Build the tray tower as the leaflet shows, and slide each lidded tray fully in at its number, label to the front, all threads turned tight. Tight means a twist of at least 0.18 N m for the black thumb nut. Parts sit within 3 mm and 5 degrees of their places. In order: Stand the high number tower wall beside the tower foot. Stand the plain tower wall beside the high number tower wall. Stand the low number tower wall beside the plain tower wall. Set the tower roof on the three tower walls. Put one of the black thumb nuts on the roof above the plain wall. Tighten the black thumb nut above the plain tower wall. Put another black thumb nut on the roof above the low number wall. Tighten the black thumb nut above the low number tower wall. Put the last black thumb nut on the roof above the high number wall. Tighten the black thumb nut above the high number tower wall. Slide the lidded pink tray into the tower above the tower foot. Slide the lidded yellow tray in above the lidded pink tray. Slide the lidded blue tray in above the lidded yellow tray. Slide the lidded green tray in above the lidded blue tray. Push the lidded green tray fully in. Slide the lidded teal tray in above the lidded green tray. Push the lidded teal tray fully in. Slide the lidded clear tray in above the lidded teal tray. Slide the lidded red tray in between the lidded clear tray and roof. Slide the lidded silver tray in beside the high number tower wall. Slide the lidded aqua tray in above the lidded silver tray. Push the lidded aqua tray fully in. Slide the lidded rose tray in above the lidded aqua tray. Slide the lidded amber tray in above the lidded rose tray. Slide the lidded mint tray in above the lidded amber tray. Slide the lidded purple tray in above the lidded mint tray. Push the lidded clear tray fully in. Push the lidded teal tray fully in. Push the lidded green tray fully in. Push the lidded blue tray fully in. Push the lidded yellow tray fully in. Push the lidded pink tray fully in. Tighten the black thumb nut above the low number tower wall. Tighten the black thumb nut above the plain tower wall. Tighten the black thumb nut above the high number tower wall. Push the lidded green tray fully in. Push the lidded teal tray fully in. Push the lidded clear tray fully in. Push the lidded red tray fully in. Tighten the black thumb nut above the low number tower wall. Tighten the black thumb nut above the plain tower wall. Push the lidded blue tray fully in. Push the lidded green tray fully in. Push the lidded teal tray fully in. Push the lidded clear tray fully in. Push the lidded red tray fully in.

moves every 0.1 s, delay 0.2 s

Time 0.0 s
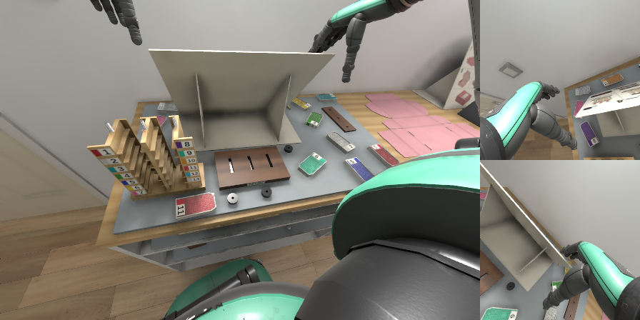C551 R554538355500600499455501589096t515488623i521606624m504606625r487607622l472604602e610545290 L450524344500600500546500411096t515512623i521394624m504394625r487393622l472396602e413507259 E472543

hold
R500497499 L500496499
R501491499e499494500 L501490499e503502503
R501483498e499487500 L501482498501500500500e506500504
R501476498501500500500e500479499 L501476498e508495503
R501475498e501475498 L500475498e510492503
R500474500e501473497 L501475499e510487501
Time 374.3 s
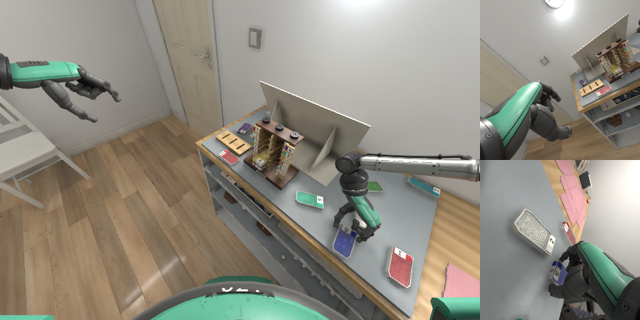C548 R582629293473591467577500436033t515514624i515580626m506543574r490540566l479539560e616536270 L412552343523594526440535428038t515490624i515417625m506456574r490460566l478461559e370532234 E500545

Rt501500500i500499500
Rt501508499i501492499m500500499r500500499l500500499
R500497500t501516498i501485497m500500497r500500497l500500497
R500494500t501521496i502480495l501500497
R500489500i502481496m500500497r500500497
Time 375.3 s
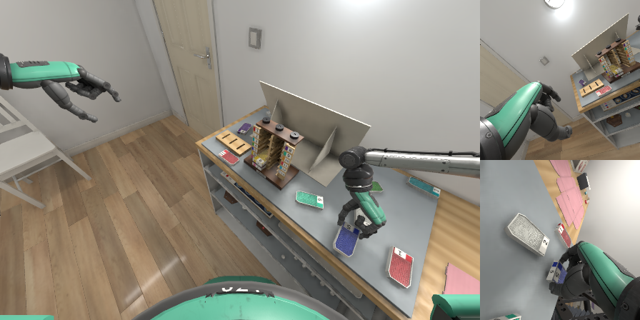C548 R582623293473591468576500436027t515517624i515575626m506543569r491540561l479540555e617535268 L412552343523594526440535428038t515490624i515417625m506456574r490460566l478461559e370532234 E500545

Rm500500497r499501497l500500498
hold
R500499500
R500495499500497500500m500501498r500501499l500501499
R501489500500493500500
R501481500500486501500
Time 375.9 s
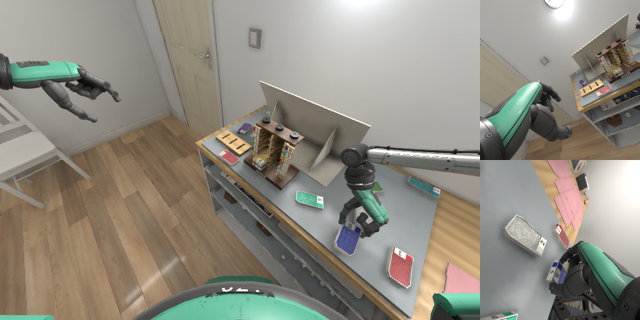C548 R582622293473591467576500436027t515517624i514574625m506544564r490541557l479540552e618534267 L412552343523594526440535428038t515490624i515417625m506456574r490460566l478461559e370532234 E500545

R500474500499480501500r500502499l500501499
R496470501499476500500
R489469503499473500500e495486508
R480472506499471500500
R472478508499471500500
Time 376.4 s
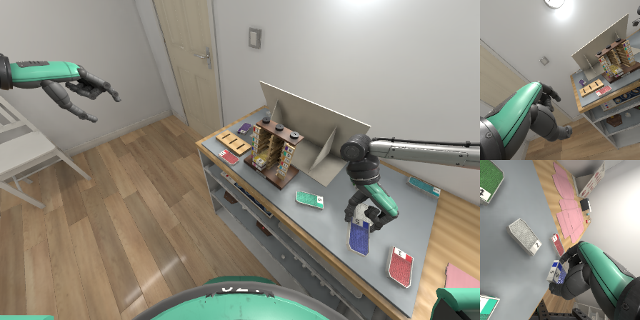C548 R582611293482590460592500460027t515517624i514574625m506545563r490543556l478542551e618531266 L412552343523594526440535428038t515490624i515417625m506456574r490460566l478461559e370532234 E500545

R466484509498471500500
R462489509499472500500e473487532
R460492510499472500500t500522495e465479534
R460494510499472500500e461478532
R460496509499472500500e458477528
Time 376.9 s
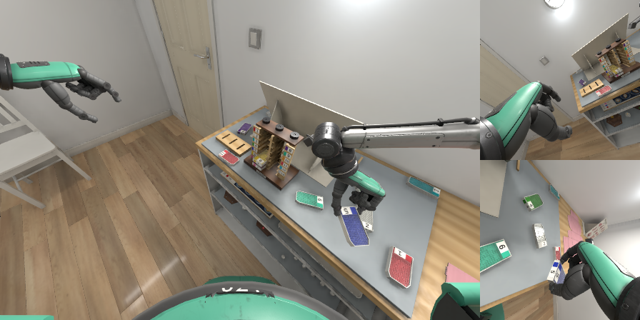C548 R568600297506589455599500513027t515517624i514574625m506545563r490543556l478542551e608524279 L412552343523594526440535428038t515490624i515417625m506456574r490460566l478461559e370532234 E500545

R460497509499471500500e458482524
R461498510500471500500e461491520
R461498510500472500500e467494516
R462500511500472500500e468495513
R463500512500472500500
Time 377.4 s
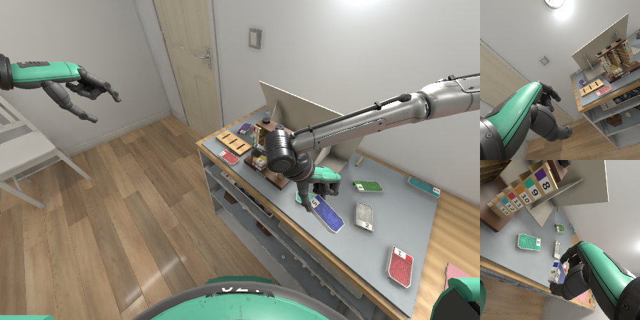C548 R547598303530588463578499562027t514517624i514574625m506545563r490543556l478542551e587514294 L412553343523594526440535428038t515490624i515417625m506456574r490460566l478461559e370532234 E500545

R463500513500472500500
R464501515500471500500
R466503517500471499500
R468504519500472499500e480496503
R470506521500472500500e487499502
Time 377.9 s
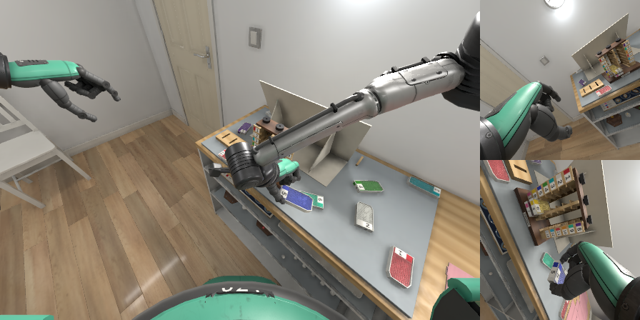C548 R527598310546587483536500593027t514517624i514574625m506545563r490543556l478542551e570512299 L412552343523594526440535428038t515490624i515417625m506456574r490460566l478461559e370532234 E500545

R473507524501471500500e496503502
R478509527501471500500e501504501
R482510530501472500500e505501500
R485512532501472500500e507500499
R487513532501472500500e509501499
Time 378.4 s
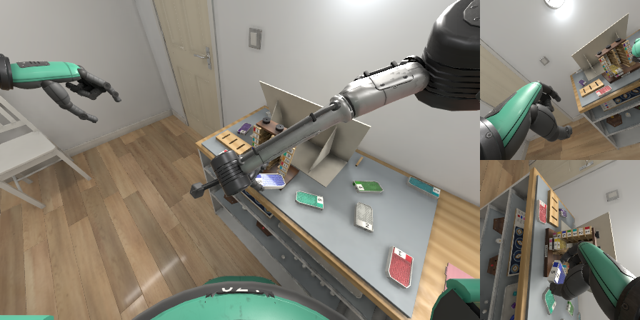C548 R512602323550586509483500599027t514517624i514574625m506545563r490543556l478542551e564513301 L412552343523594526440535428038t515490624i515417625m506456574r490460566l478461559e370532234 E500545

R490512530501474500500e511503499
R492509527501477501500e510504499
R495508519501484501500e512505499
R498505512501490501500e509508500
R501503506500495500500e508507500
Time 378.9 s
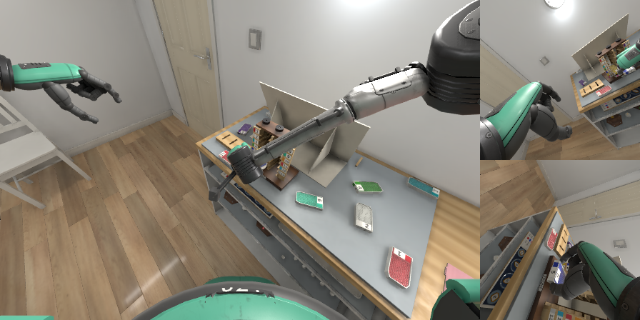C548 R504609340542585532438500579027t514517624i514574625m506545563r490543556l478542551e567514301 L412553343523594526440535428038t515490624i515417625m506456574r490460566l478461559e370532234 E500545

Re505500499
R501501499
hold
hold
hold
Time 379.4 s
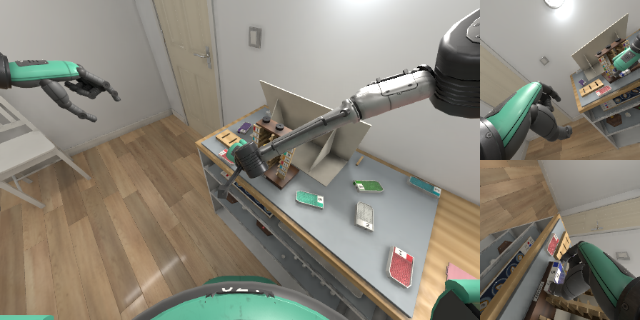C548 R503609343538585536431500572027t514517624i514574625m506545563r490543556l478542551e570515300 L412552343523594526440535428038t515490624i515417625m506456574r490460566l478461559e370532234 E500545

hold
R501500500
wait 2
R500500500
hold
L502500502
L505499506500501500500
L509499512500502500500
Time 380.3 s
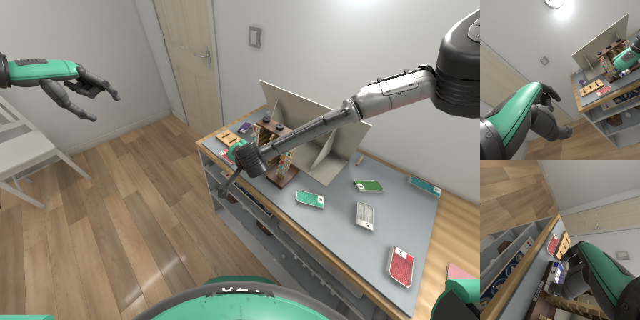C548 R503609343538585536431500573027t514517624i514574625m506545563r490543556l478542551e570515300 L412552343523594526440535428038t515490624i515417625m506456574r490460566l478461559e370532234 E500545

L514500520500503500500
L520500527500505500500
L524500532500506500500
L525500534500506501500
L525500535501505501500
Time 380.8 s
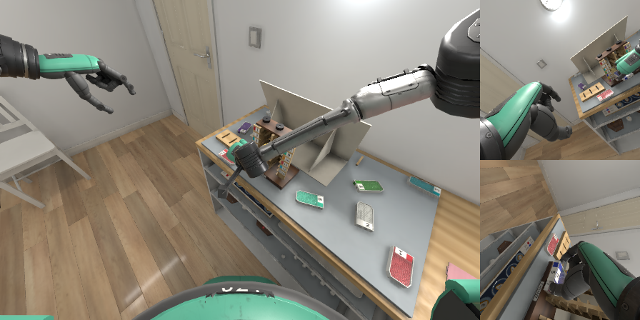C548 R503609343538585536431500573027t514517624i514574625m506545563r490543556l478542551e570515300 L421552355525594524435535433038t515490624i515417625m506456574r490460566l478461559e372534250 E500545

L526499535501505500500
L526499534501506500500
L525499534501506500500
Rt502521496 L525500534500506500500
L524500533500505500500
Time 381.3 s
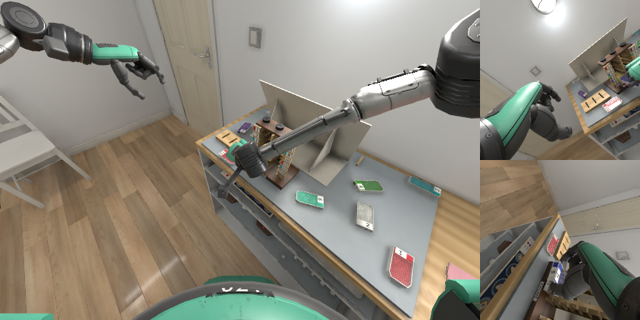C548 R503609343538585536431500573027t514517624i514574625m506545563r490543556l478542551e570515300 L434552372527594522428534440038t515490624i515417625m506456574r490460566l478461559e380536269 E500545

L522499529501504501500
L517499522501503501500
L512499515501502500500
L506499508
L502499503501501500500e504496503
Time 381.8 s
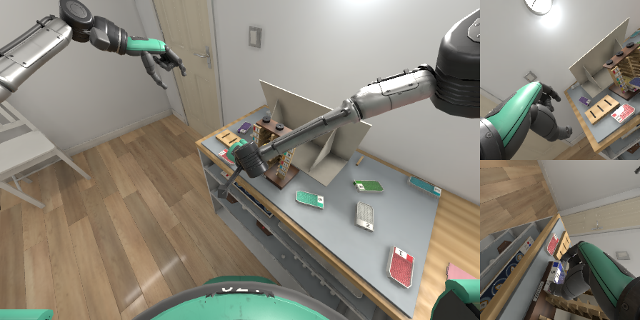C548 R503609343538585536431500573027t514517624i514574625m506545563r490543556l478542551e570515300 L445552387528594519423534446038t515490624i515417625m506456574r490460566l478461559e395536287 E500545

hold
L500499499500500500500
L500502499
R500500500502500499500 L500500500
R499501499506500497500e494508503
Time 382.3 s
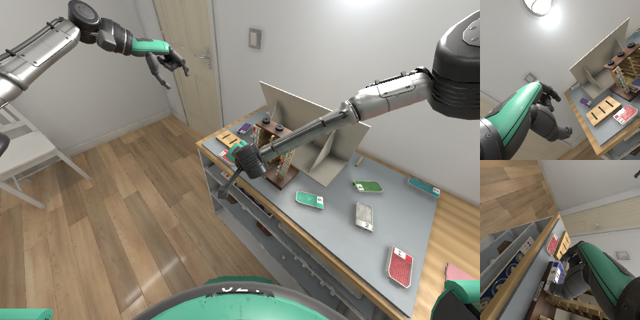C548 R503610343538585536431500573027t514517624i514574625m506545563r490543556l478542551e570516300 L446553388528594519422534447038t515490624i515417625m506456574r490460566l478461559e398536290 E500545

R499503498508500495500e494516505
R499503498509500494500
R499502499508500496500
R499503498
hold
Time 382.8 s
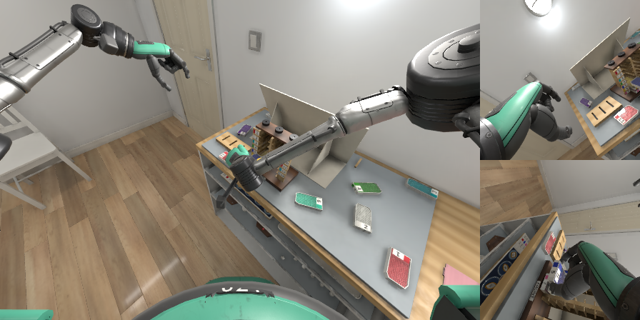C547 R503612343544577547431495572027t514517624i514574625m506545563r490543556l478542551e566522303 L446554389528594519422534447038t515490624i515417625m506456574r490460566l478461559e398536290 E500545

hold
hold
R503499502500500499500
R506499505499500499500e508505499
R508500507e513507499
R509500508e513507498 Le500500500
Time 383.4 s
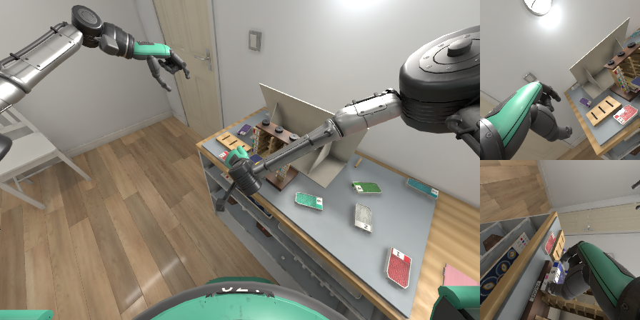C547 R503612344544576547431495572027t514517624i514574625m506545563r490543556l478542551e566522303 L446554389528594519422534447038t515490624i515417625m506456574r490460566l478461559e398536290 E500545

R508500507
R505496507
R503503500
R501499501
hold
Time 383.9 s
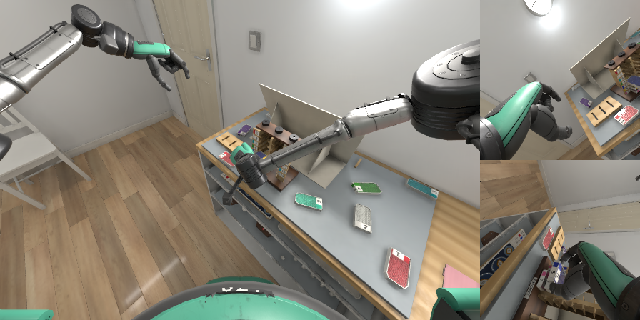C547 R507613347544577547431496572027t514517624i514574625m506545563r490543556l478542551e571525302 L446554389528594519422534447038t515490624i515417625m506456574r490460566l478461559e398536290 E500545

hold
R503500502
R505500504
R508500507e509504498
R511500510e517510496
